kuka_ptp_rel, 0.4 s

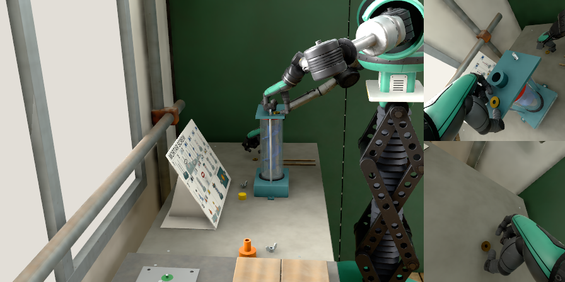R joints 23 24 -42 57 4 -37 55, 524 -260 31, 0 0 -100, 97 -25 0, 20, tips 17 23 106, 17 72 107, 6 43 74, -10 40 66, -21 39 60. L joints 74 52 -98 130 33 -69 71, 383 86 314, 2 5 -100, -95 30 0, 20, tips 17 -23 107, 17 -71 107, 6 -44 74, -10 -41 66, -21 -39 60. Torso joints 443. Base. Camera 165 1783 795, 25 -91 -32, -97 -25 -5

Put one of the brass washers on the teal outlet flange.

R: GRIP(20.1)
L: PTP_REL {A1 -0.10, A2 0.03, A3 -0.02, A4 0.01, A5 -0.12, A6 0.03, A7 0.03}
L: GRIP(11.8)
L: SET_thumb({thumb_x 1.0, thumb_y -5.1, thumb_z 0.4})
L: SET_index({index_x 1.1, index_y 7.0, index_z 0.7})
